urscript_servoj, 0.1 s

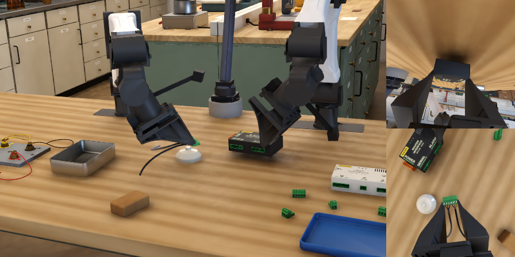R joints 29 56 40 81 63 89, 444 43 79, -18 43 -89, 87 49 6, 30. L joints 4 9 115 65 49 -103, 326 202 48, -16 -65 -74, 97 -23 0, 70. Camera 1512 430 479, -89 -32 -32, -32 95 -4
servoj([0.4983, 0.9857, 0.6945, 1.4064, 1.0923, 1.5562]) # right
rq_move(154) # right
servoj([0.0650, 0.1583, 2.0127, 1.1267, 0.8468, -1.7993]) # left
rq_move(19) # left

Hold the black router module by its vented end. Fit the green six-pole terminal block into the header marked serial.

servoj([0.4983, 0.8684, 0.8428, 1.3940, 1.0907, 1.4796]) # right
rq_move(188) # right
servoj([0.1911, 0.0768, 2.0956, 1.0509, 0.8444, -1.6831]) # left
rq_move(53) # left
